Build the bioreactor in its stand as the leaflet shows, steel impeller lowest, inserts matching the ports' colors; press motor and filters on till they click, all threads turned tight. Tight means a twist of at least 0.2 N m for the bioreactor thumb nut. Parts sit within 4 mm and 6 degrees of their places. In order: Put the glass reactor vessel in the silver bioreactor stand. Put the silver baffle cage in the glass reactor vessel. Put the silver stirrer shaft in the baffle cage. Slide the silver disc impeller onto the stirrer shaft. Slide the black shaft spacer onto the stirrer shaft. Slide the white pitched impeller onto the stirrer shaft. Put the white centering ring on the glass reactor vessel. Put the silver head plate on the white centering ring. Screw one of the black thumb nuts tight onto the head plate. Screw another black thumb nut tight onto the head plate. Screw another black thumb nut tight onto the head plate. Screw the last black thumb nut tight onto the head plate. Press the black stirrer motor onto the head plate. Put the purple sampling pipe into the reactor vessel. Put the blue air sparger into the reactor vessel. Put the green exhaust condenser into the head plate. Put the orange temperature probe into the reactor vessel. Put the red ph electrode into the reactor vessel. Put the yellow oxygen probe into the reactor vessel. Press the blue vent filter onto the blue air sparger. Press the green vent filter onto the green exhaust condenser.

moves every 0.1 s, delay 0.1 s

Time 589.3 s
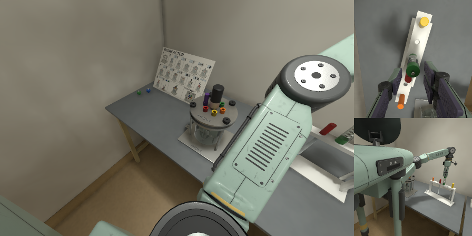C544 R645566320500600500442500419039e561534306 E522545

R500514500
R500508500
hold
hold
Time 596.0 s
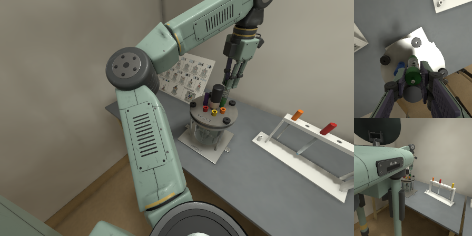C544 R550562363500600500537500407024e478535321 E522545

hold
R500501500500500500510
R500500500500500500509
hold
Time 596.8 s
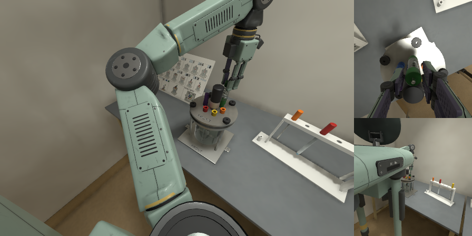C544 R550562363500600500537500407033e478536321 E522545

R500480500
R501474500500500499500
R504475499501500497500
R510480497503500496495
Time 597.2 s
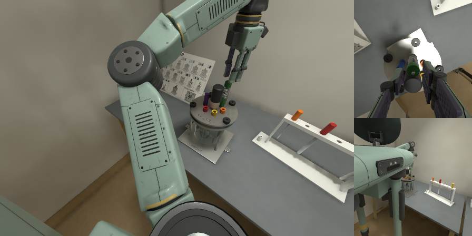C544 R550553363502600500537499407033e480532320 E522545

R521489495503500495500
R532497492502499495500
R542504489
R547508487499499500500
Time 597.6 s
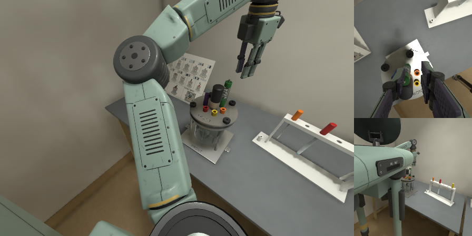C544 R561549360508600503538500407028e484530320 E522545

R547510487499499501500
R548513487
R549514487500499499500
R548514488501499497500
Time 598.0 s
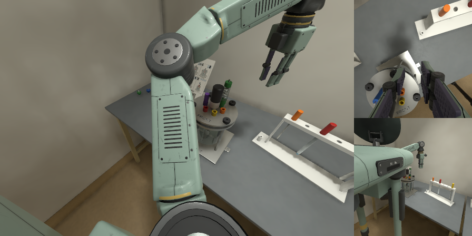C544 R582554355507600502539500408028e499529323 E522545

R547515488502499497500
R545517488502499497500
R545519489501499496500e531518509
R543520490501499496500e530521509
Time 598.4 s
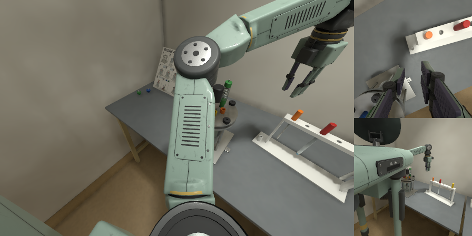C544 R602561350510599504540500408028e513531325 E522545

R537522492501499497500
R527521494502499497500
R516517497
R507512500
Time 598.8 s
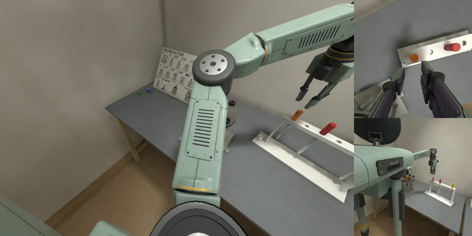C544 R617570346514599506541500409028e524538327 E522545

R502507501
R500502500
hold
hold
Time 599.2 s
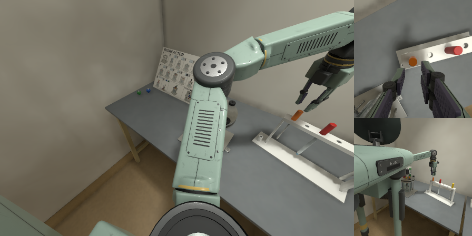C544 R618572346515599506541500409028e524540328 E522545

R500503501
R501507501
R502514501
R503520501
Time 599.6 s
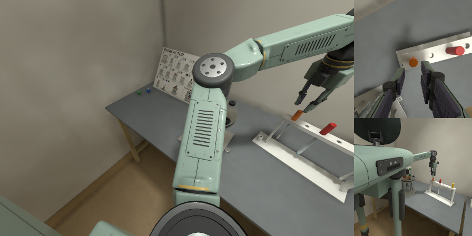C544 R618574347515599507541500409028e524540328 E522545

R503523501
R503523502
R503520501
R502516501
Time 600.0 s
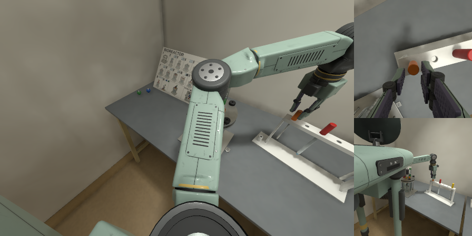C544 R619584347515599506541500409028e524545330 E522545

R501512501
R501509501
hold
hold
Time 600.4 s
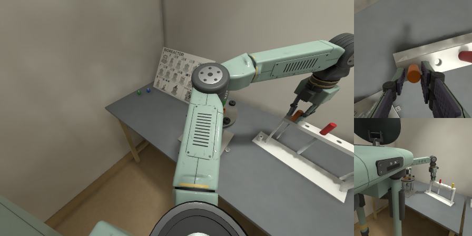C544 R620589348515599506541500409028e524547331 E522545

R500500500500500500472
R500500500
hold
hold
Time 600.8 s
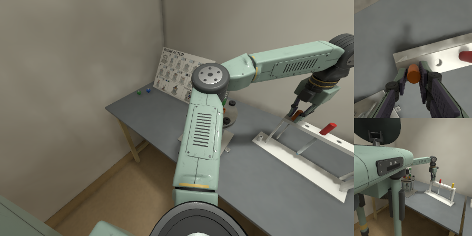C544 R620589348515599506541500409019e524547331 E522545

hold
hold
hold
hold
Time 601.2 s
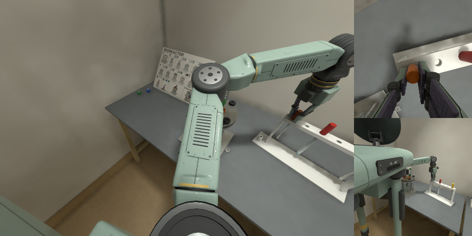C544 R620589348515599506541500409017e524547331 E522545

hold
hold
R500494500
R500487500
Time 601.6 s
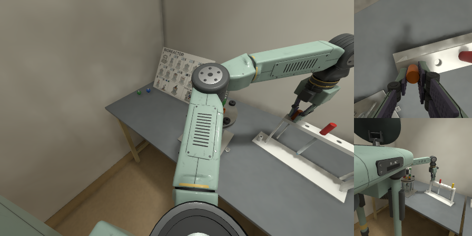C544 R620589348515599506541500409017e524547331 E522545

R500476500
R500467500
R500462499
R500460500
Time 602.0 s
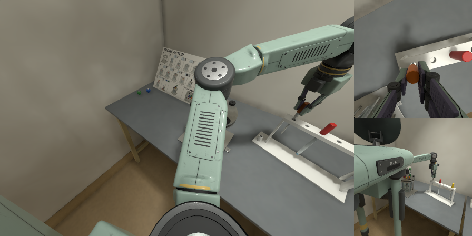C544 R620577348515599506541500409017e525543329 E522545

R500460500
R500462500
R501463500
R499466500
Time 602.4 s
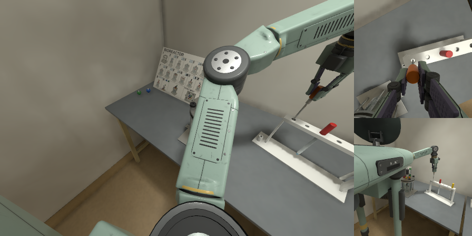C544 R620560348515599506541499409017e529536324 E522545

R490473500501496500500
R478480501501492500500
R464483502500489500500
R454485503499487500500
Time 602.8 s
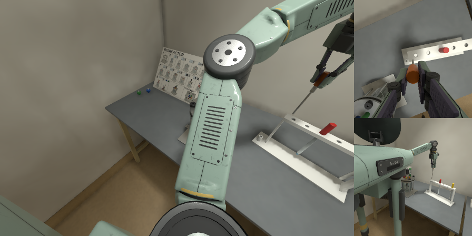C544 R614549348515599508548500412017e529530321 E522545

R447487503499486500500
R446490502499486500500e454500504
R445491502500485499500e454507505
R445492502500485498500e452506500
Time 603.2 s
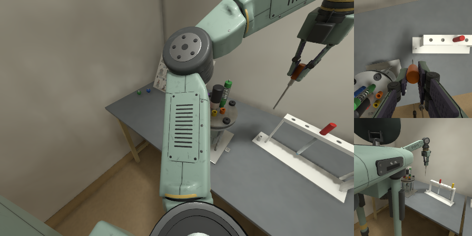C544 R591544349514598511566499425017e508527322 E522545

R443493502499485498500
R445494502499486499500
R445496503499486499500
R447498504499486500500
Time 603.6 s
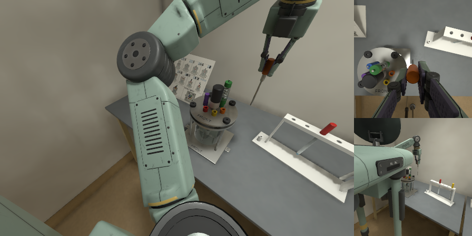C544 R567541349514598515581497441017e487528319 E522545

R452502504499486501500
R462506504499488503500
R477509504498492503500
R491510503498495503500
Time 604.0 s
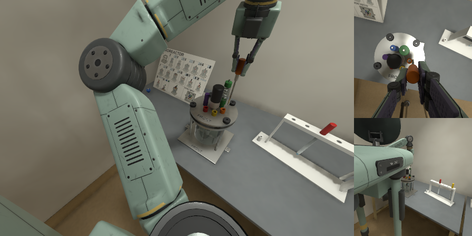C544 R548542351510598516590498457017e471529314 E522545

R498506501
hold
hold
hold
R500501500
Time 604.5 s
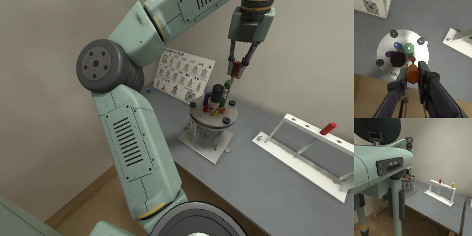C544 R547544351507599515592499460017e470530313 E522545

R500502501
R500503501
R501504501500500501500
R501505500
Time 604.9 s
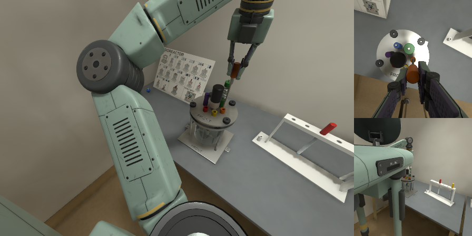C544 R547545351507599515592499460017e470530314 E522545

R501505500
R500504500
R500504500
R500505500
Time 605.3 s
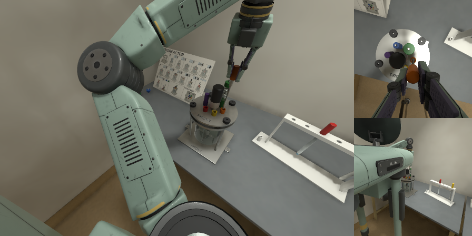C544 R547547352506599515592500460017e470531314 E522545

R500505500
R500504500
hold
hold
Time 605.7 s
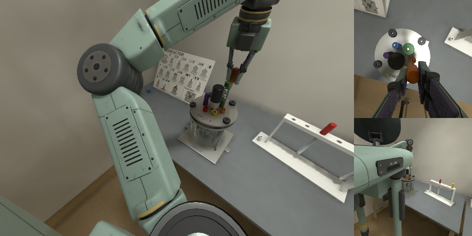C544 R547549352506599515592500460017e469532314 E522545

hold
R500501500500499500500
R500503500500497500500
R500506500500493500500
R500508500500490500500
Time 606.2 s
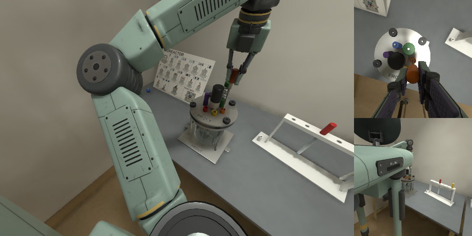C544 R547550352506599515593500463017e469532314 E522545

R501511500500487500500
R502514499500485500500
R501516499500483500500e499501500
R501517500500483500500
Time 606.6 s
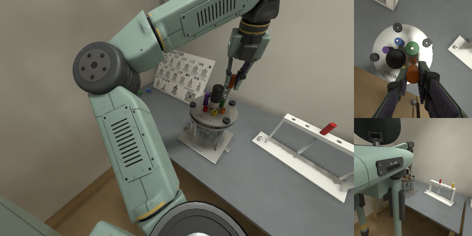C544 R548556351502599516599500483017e468531313 E522545

R501515500500484500500
R501512500500486500500
R501510500500489500500
R500509500500493500500
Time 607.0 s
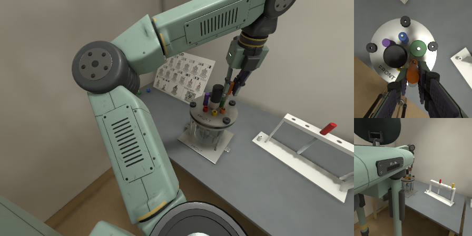C544 R548562352499599516600500506017e468531313 E522545

R500514500
R500520500500499499500
R500521500
R500519500
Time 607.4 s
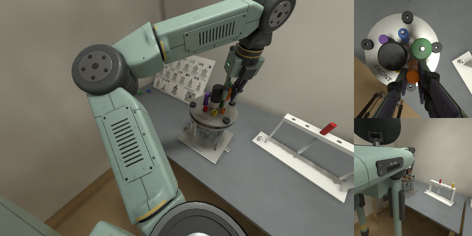C544 R548569351498599516599500511017e467532313 E522545

R500516499
R500513500
R500513500
R500513500
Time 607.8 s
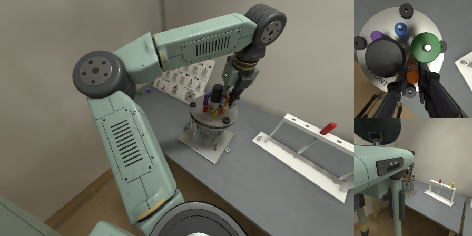C544 R548576351499599516599500511017e465535314 E522545

R500511500
R500508500
hold
hold
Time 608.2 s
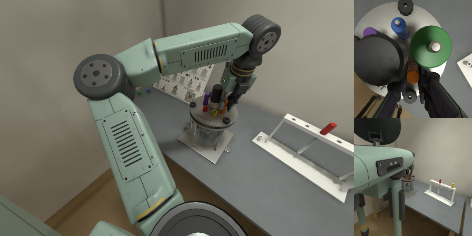C544 R548580351499599516599500511017e465537315 E522545

R500501500500500500510
R500501500500500500508
hold
hold
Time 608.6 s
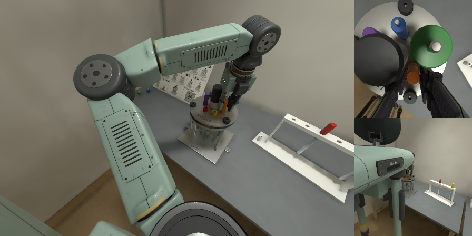C544 R548580351499599516599500511024e465537315 E522545

R500499500
R500494499
R500488498
R500477496
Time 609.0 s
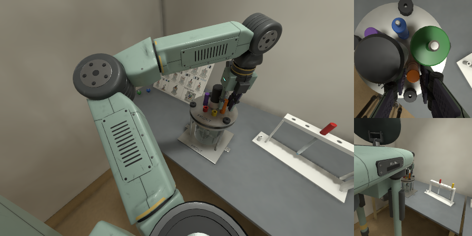C544 R548579351499599516599500511025e465536314 E522545

R501468495
R504470494500503501500
R510476494500507501503
R521481492500511500500
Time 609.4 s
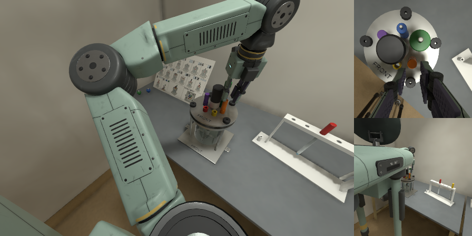C544 R549566349499599516600500508025e467531313 E522545

R533487489499515500500
R540493489500518500500
R544497489500519500500e535509522
R544499489500519500500e538517525
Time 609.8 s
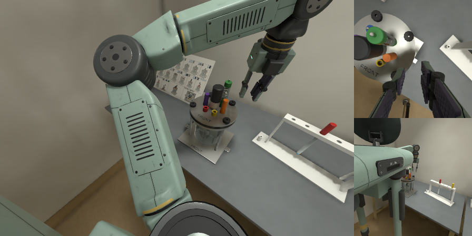C544 R564561345502599516599500484028e477529316 E522545

R545501488500520500500e539512519
R544502488500519500500e536505511
R545502488500519499500e537503509
R544503489500519499500e537504507
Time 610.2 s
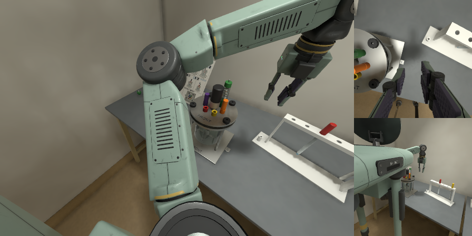C544 R584561340506599514590501456028e494534325 E522545

R543503490500519499500
R544502489501519499500
R545502488501519499500
R543504489500519500500
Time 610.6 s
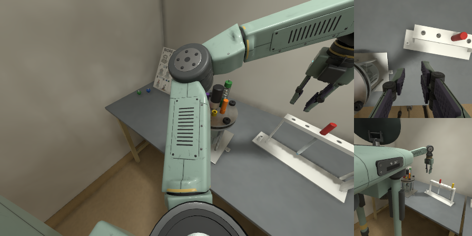C544 R603563335510599512574500432028e511535327 E522545

R543505490500519500500
R543507490500519499500
R542509490500519499500
R537514492501517499500
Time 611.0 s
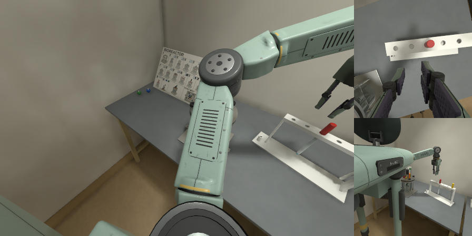C544 R622565330513599508551500414028e528537326 E522545

R529516494501514499500
R517514497500509499500
R507511499500505499500
R502506500
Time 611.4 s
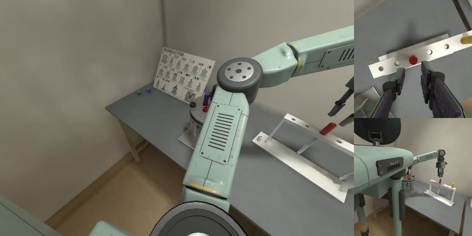C544 R633571328514599505535500406028e539542324 E522545

hold
hold
R500503501
R501508501
R502514502
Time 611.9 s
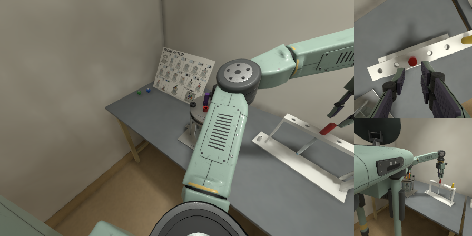C544 R633573328515599506533500406028e539543325 E522545

R503519502
R504523501
R504523501
R503520501
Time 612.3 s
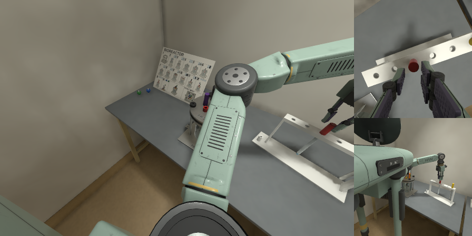C544 R634581329515599506533500406028e539546326 E522545

R502516501
R502512500
R501508501
R500504501
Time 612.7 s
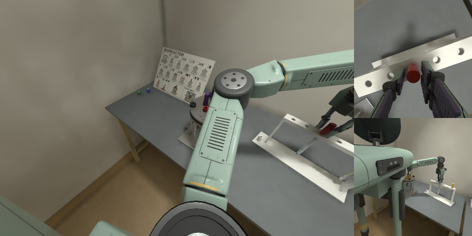C544 R635588329515599506534500406028e539550328 E522545

R500502500
hold
R500500500500500499472
hold
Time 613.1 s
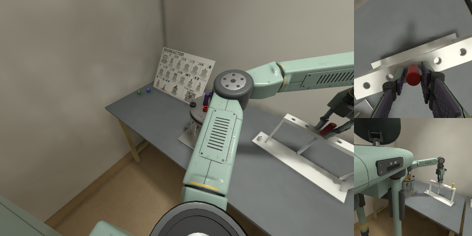C544 R636589329515599506534500406028e539550328 E522545

hold
hold
hold
hold
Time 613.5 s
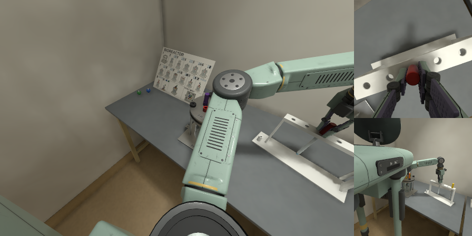C544 R635589329516599506534500406018e538550328 E522545

hold
hold
hold
hold
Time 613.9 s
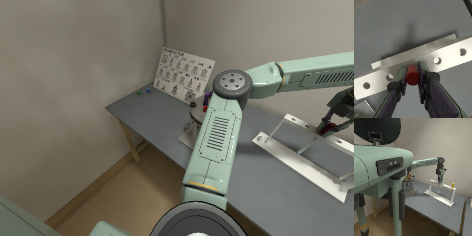C544 R635589329516599506534500406017e538550328 E522545

R500494500
R500487500
R500476500
R500468500
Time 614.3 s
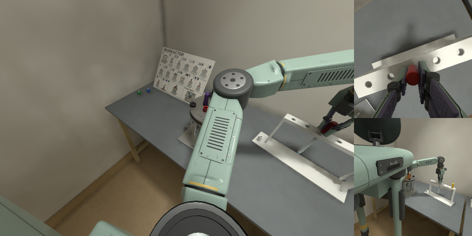C544 R635587329516599506534500406017e538549327 E522545

R500463500
R500461500
R500460500
R500460499
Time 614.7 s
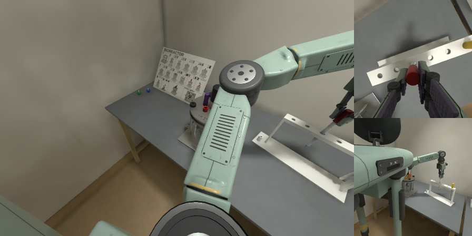C544 R635572329516599505534500406017e541542324 E522545

R500461499
R500462500
R499468501
R496473500
